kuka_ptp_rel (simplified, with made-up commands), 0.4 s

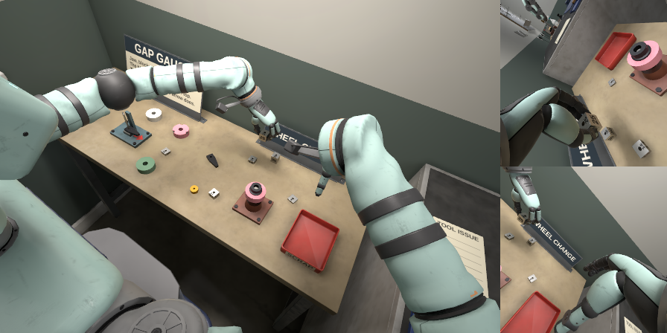R joints 80 90 -47 122 -129 94 -153, 485 -281 1094, 0 0 -100, 100 0 0, 81, tips 13 -10 103, 18 89 104, 3 90 105. L joints 91 24 -60 56 113 -72 -21, 618 -56 974, 17 2 -98, -11 99 0, 19, tips 13 -24 104, 18 -55 105, 3 -57 105. Torso joints 221. Base. Camera 111 -298 1507, 55 30 -78, 56 -83 8

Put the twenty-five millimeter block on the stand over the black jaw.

R: PTP_REL {A1 0.06, A2 -0.01, A3 0.00, A4 0.07, A5 -0.04, A6 0.08, A7 0.05}
L: PTP_REL {A1 -5.43, A2 11.66, A3 0.98, A4 15.88, A5 -0.27, A6 -0.25, A7 3.43}
L: GRIP(4.8)
